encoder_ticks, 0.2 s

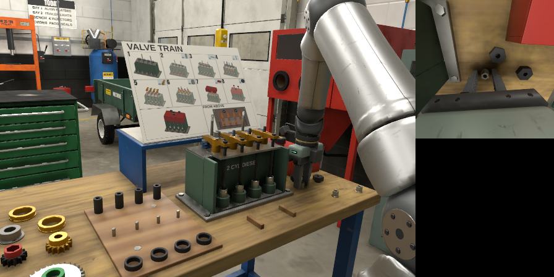R joints 25 45 -20 89 19 49 -57, 496 -356 9, 0 0 -100, 10 -100 0, 32. Torso joints 459. Base. Camera -55 367 366, 80 -54 -26, -55 -83 4
2328,2563,1823,3065,2261,2603,1399,32,459,0,0,2048

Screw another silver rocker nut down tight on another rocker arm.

2328,2564,1824,3065,2261,2602,1399,0,459,0,0,2048
